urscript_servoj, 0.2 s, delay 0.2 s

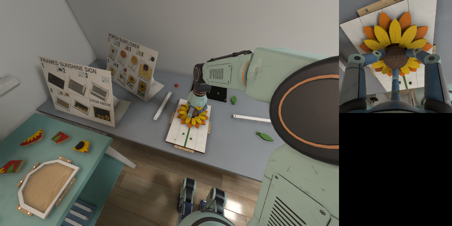R joints -26 21 95 -6 53 164, 447 222 54, 0 1 -100, -70 -71 -1, 51, tips 0 -34 146, 29 17 146, -29 17 146. Torso joints 117. Base. Camera 58 233 574, 53 18 -83, 32 -95 0
servoj([-0.4610, 0.3586, 1.6607, -0.1107, 0.9294, 2.8653])
rq_move(164)
set_thumb([0.000, -0.034, 0.146])
set_index([0.029, 0.017, 0.146])
set_middle([-0.029, 0.017, 0.146])
set_torso([0.117])
set_base([0.000, 0.000, 0.0000])

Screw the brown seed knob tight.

servoj([-0.4612, 0.3597, 1.6574, -0.1101, 0.9333, 2.6542])
rq_move(141)
set_thumb([0.000, -0.041, 0.146])
set_index([0.035, 0.020, 0.146])
set_middle([-0.035, 0.020, 0.146])
